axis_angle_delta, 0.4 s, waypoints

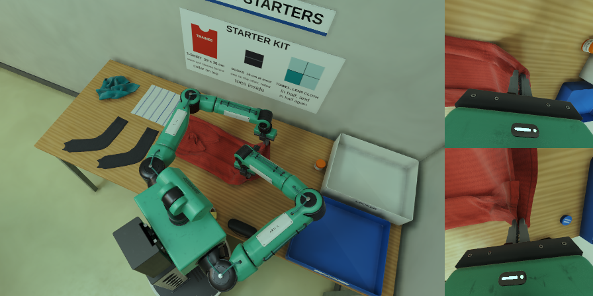R 466 60 973, 10 -15 -98, 42 -89 18, 3. L 670 150 972, 10 -17 -98, 41 -89 20, 4. Base. Camera -12 -297 2303, 31 37 -88, 80 -60 3

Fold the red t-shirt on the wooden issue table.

right position: -0.1 0.2 0.4; rotation: -0.94 0.29 -0.15 0.7; gripper: 0.1
left position: 0.0 0.1 0.4; rotation: -0.86 -0.52 0.00 0.6; gripper: 0.1
base: 0.0 0.0 0.0
